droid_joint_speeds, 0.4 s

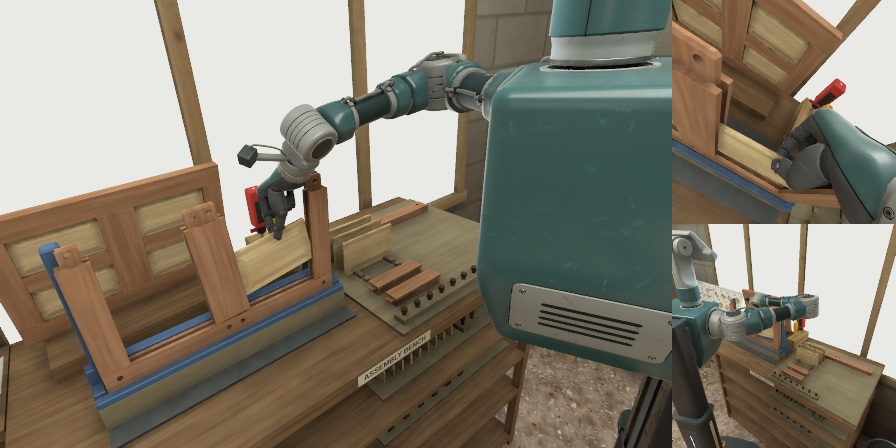R joints 95 51 -100 121 53 -80 99, 525 -133 236, 0 12 -99, 93 -37 -4, 0, tips 17 38 123, 16 54 125, 6 45 63, -10 43 56, -22 42 51. Torso joints 761. Base. Camera 69 388 567, 47 -77 -43, -87 -49 -8

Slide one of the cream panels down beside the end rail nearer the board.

[-0.04, -0.02, -0.02, -0.03, -0.02, -0.01, -0.01, 1.00, 0.000, 0.000, 0.000, 0.000, 0.000, 0.000, 0.000, 0.000, 0.000, 0.000, 0.000, 0.000, 0.000, 0.000, 0.000, 0.000, 0.000, 0.000, 0.000]
